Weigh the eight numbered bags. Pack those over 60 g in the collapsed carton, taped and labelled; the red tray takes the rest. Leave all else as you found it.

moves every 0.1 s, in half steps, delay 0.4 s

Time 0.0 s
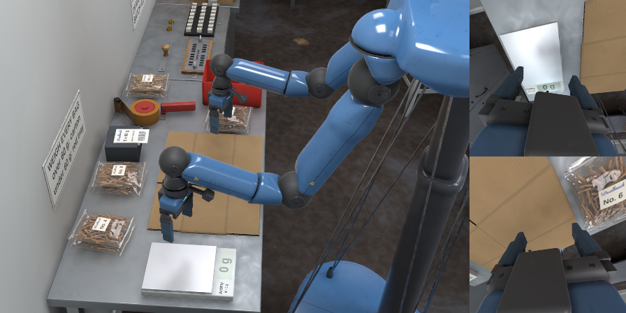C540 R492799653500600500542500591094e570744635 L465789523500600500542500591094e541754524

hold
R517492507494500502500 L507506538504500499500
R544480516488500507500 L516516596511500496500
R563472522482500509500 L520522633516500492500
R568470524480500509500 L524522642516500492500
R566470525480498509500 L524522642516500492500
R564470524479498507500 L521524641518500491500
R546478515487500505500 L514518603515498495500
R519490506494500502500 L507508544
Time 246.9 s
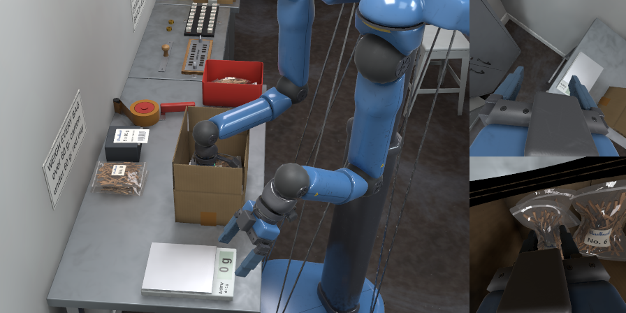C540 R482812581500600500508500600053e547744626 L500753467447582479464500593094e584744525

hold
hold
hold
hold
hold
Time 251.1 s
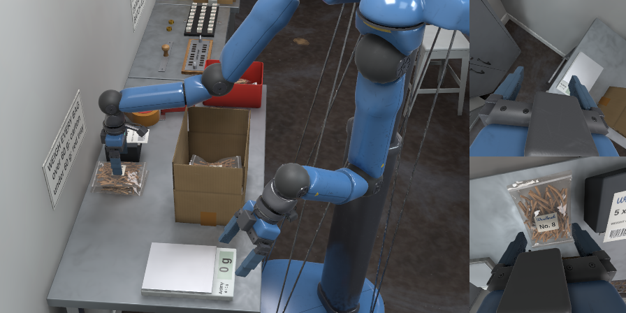C540 R412805605501600500502500600093e490729615 L500753467447582479464500593094e584744525

hold
R500504500500500500490
R500504500501500498490
R500500500500500500490
hold
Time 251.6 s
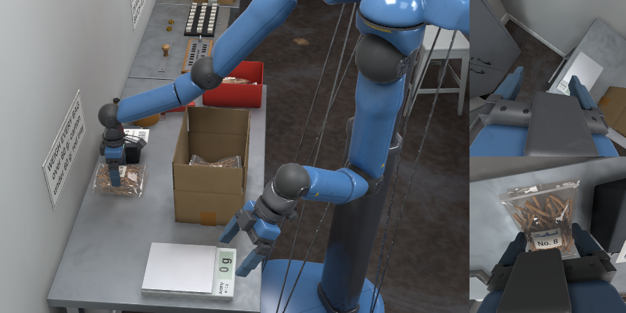C540 R410815605500600499501501600093e482724614 L500753467447582479464500593094e584744525

hold
R500502500500500500490
R500502500501500498490
R500500500501500498490
R500500500500500500490
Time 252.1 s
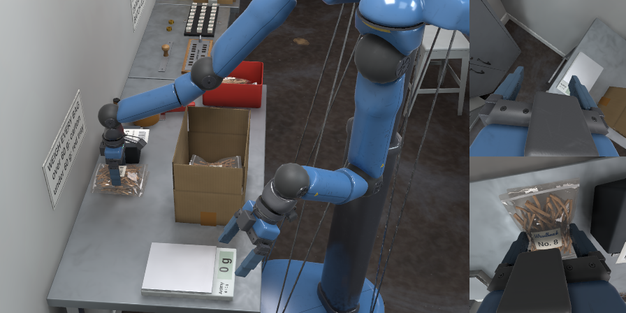C540 R410816605500600499501501600084e483724614 L500753467447582479464500593094e584744525

R502502501500500500490
R502500501502500501490
R500500500502500501490
R500502500500500500490
R500502500500500500490
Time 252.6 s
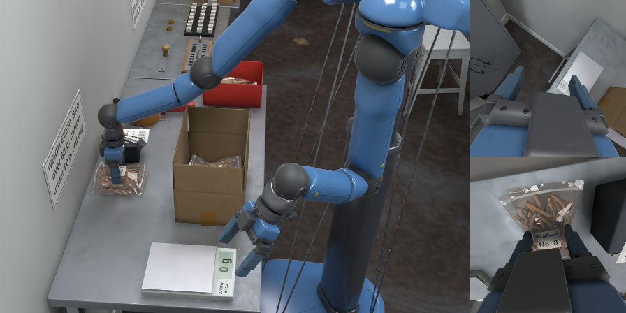C540 R410816605500600500501500600059e482723614 L500753467447582479464500593094e584744525

R500500500500500500490
R500500500500500500490
R500500500500500500490
R500502500500500500493
hold
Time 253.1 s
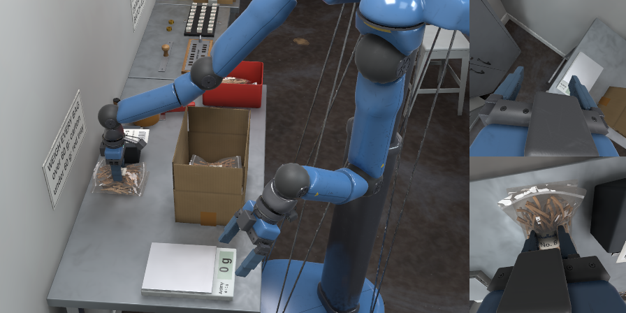C540 R410816605500600500501500600039e482724614 L500753467447582479464500593094e584744525

hold
R502494501
R506466501
R511436501
R515416501
